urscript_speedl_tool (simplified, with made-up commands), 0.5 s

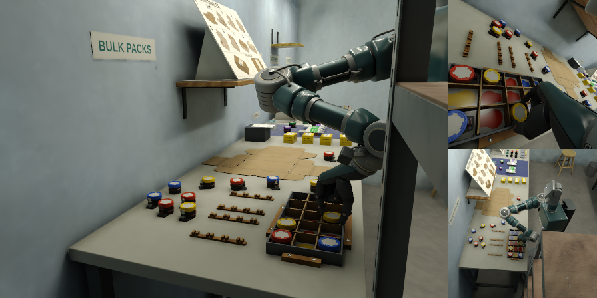R 239 326 697, -1 100 0, -55 -1 84, 23, tips 15 20 125, 15 71 125, 6 45 63, -10 42 56, -22 41 51. Base. Camera 367, -1 23 97, 100 3 0

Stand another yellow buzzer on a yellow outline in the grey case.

speedl(in_tool([0.000, 0.000, 0.000, -0.01, 0.00, -0.01]), a=5)
rq_move(179)
set_thumb([0.000, -0.024, 0.002])
set_index([-0.002, 0.023, 0.003])
set_middle([0.000, 0.000, 0.000])
set_ring([0.000, 0.000, 0.000])
set_little([0.000, 0.000, 0.000])
set_base([0.000, 0.000, 0.000])
